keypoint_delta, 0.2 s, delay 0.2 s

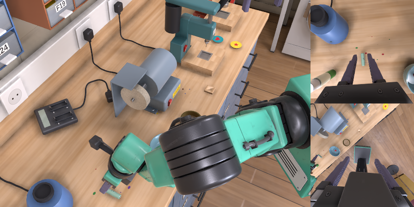R 270 453 744, 0 100 0, 96 0 29, 80. L -127 810 435, -33 93 18, 46 0 89, 32. Camera 866, 0 75 67, 100 0 0

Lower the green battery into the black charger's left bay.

R500501502499499500499499500 L501501499502501500501500500
